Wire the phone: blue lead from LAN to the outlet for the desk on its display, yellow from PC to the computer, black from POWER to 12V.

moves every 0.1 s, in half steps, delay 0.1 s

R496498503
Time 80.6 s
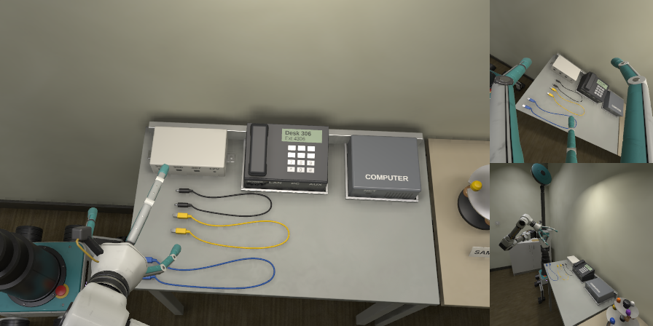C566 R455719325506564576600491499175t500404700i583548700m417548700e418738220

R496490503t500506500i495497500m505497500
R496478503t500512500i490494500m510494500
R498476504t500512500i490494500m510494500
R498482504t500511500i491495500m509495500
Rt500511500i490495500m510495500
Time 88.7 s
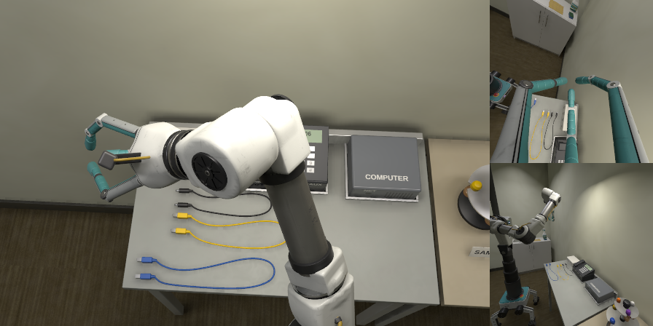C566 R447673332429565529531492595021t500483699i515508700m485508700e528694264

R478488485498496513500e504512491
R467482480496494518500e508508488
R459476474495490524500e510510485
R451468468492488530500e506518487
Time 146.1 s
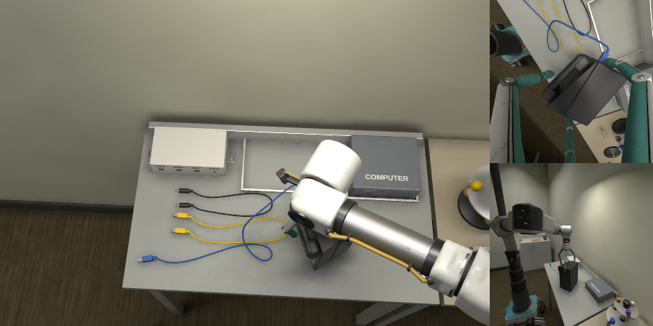C566 R537763334500600500585500553128t500453700i575534699m427537699e594668266

R503496499
hold
hold
hold
R499498497500500500500i490499502m509498502
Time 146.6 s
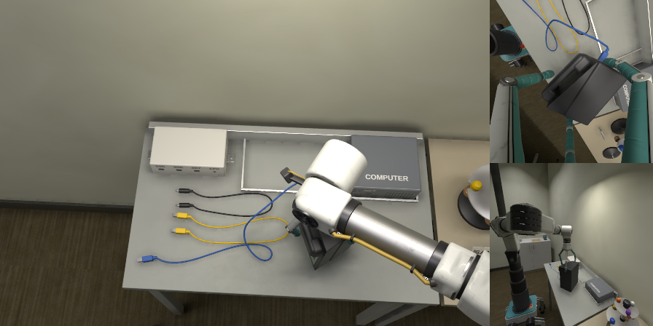C566 R538763334500600500585500553128t500453700i575534699m427537699e595669265

Ri499500500m499500500
Rt500499500i500501500m499501500
R497498496t500498500i500500501m498501500
Rt500497500i499500501m497502500
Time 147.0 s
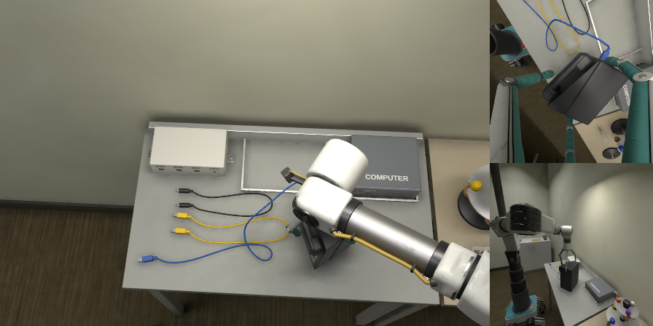C566 R538763334500600500584500554132t500452700i579536698m427537699e595669265

Rt500496500i498501501m497502500
Rt500491500i496504501m498503500
Rt500487500i494504502m502502500
Rt500484500i492504502m504501500
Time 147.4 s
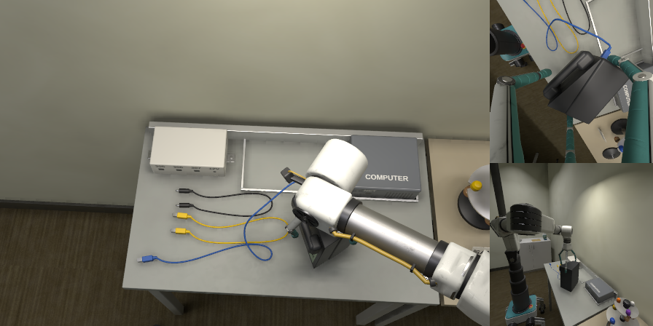C566 R538763334500600500584500554142t500444700i583538698m424540699e595669265

Rt500488500i490504503m505500500
Ri488504503m504499500
Ri487505503m504499500
Ri485505503m504498500
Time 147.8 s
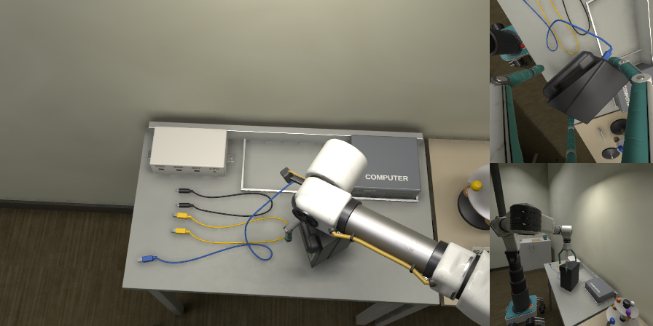C566 R538763334500600500584500554148t500430700i581542698m430540699e595669265

Ri485504503m504499500
Ri484502503m504499500
Ri484501503
Ri483500503m505500501
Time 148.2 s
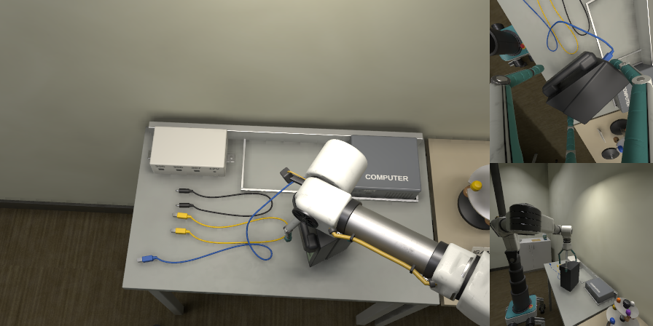C566 R538763334500600501584500554148t500430700i579546698m430537699e595669265

Ri482499503m506501501
Ri482498503m507502501
Ri481497503
Rm508503501
Ri480496504m509503501
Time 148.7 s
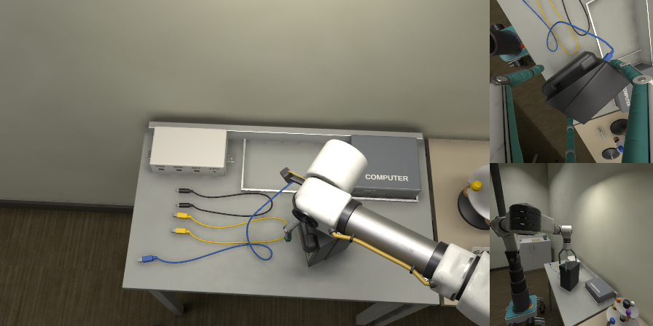C566 R538763334499600501584500554147t500430700i578546698m430536699e595669265

Ri479496504
Ri478496504m510504501
Ri477495505m511504501
hold
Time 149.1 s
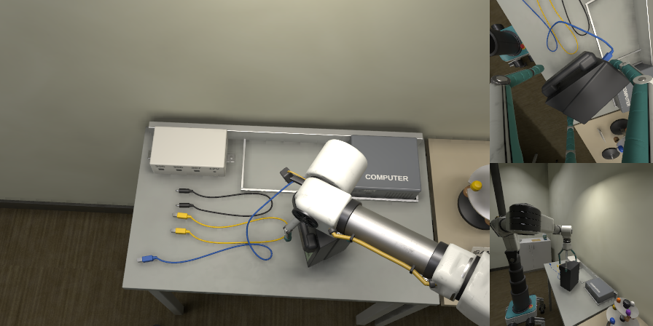C566 R538763334500600501584500554147t500430700i579546698m431537699e595669264

Ri476495505m512504501
Ri475495505
Ri474495505m513503501
Ri473494505
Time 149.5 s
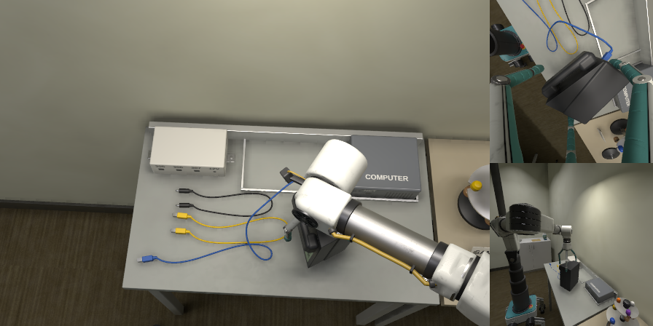C566 R538763334500600501584500554147t500430700i579545698m431539699e595669264

Ri472494505m514502501
hold
Ri471494505m515502501
Ri470494505
Ri469494505m516502502
Ri468494505
Rm517502502
Ri467494505m518501502
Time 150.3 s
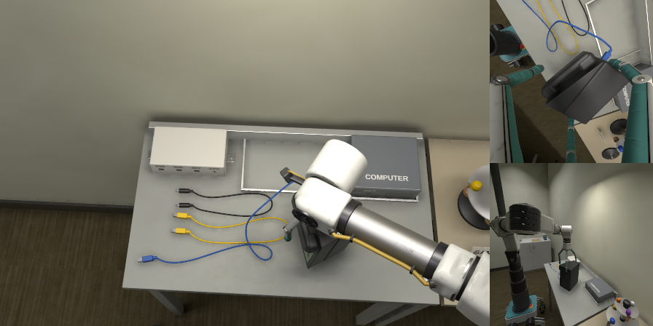C566 R538763334500600501584500554147t500430700i578544699m431539699e595669264

Ri467494505m519501502
Ri466494505
Ri465494505m520501502
Rm521500502
Ri464494505
Rm522500502
Ri463494505
Ri462494505m523500502
Rm524500502
Ri461494505m524499502
Rm525499502
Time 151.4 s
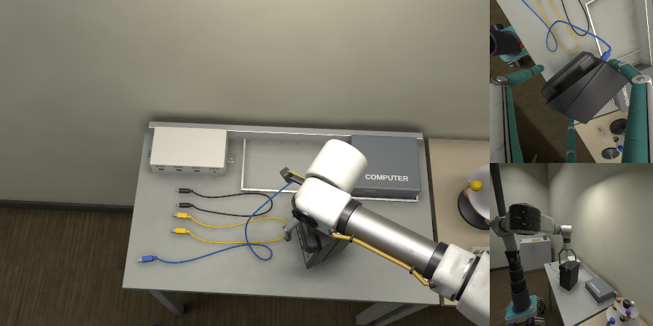C566 R538763334500600501584500554146t500430700i578543699m431539699e595669264

Ri460494505m526499502
hold
Ri459493505m527499502
hold
Ri458493505m528498502
Ri457493504m529498502
hold
Ri456493504m530498502
Rm531498502
Ri455493504
Rm532498502
Ri454493504
Rm533497502
Ri453493504m534497502
Rt500504500i486498503m510499502
R501500494i494500502m504500501
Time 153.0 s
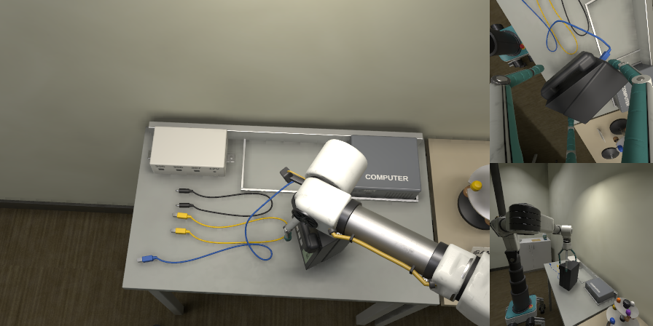C566 R538763334500600501584500554146t500430700i577543699m431539699e595669264

R501498494t500501500i495499502m504499501
R500494496t500511500i477490505m519491502
R499490497t500529499i452476505m542478500
R499488497t500546494i427463499m564467492
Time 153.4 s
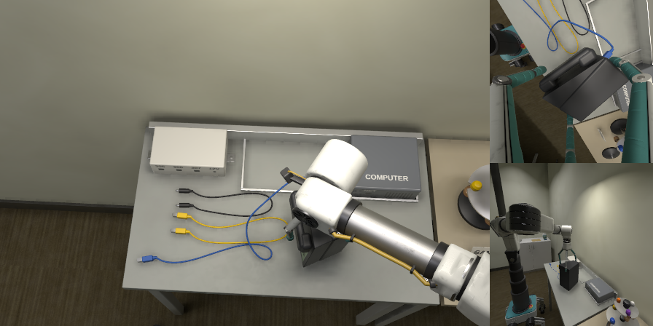C566 R538762334500600501584500554137t500440700i582540698m434532700e595669264

R499484497t500542493i421464496m569468488
R499484497t500539494m570468488
R496482498t500532495i429468498m562472491
R496480500t500526497i437472500m557477494
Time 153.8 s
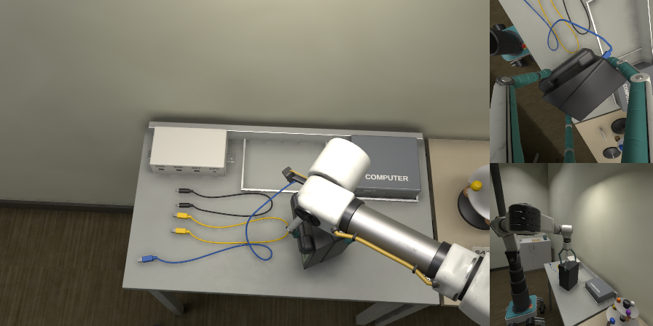C566 R539762334499600500585501553130t500447699i579538699m433530700e595669264

R494482499t500523498i442475502m552480496
Rt500520499i446477503m549483498
Rt500519499i447478503m548484498
R496482498m549483498
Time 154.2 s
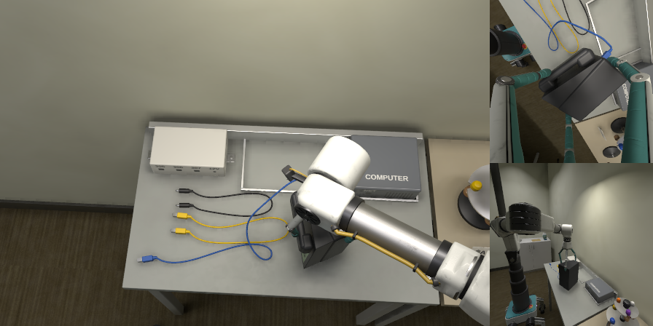C566 R538761334499600500585501553131t500446699i580538699m433530700e595668264

Rt500524498i441475502m556480496
R496484498502500496500t500526497i439474501m558478494
Ri438474501m559478494
Ri439475501m559479494
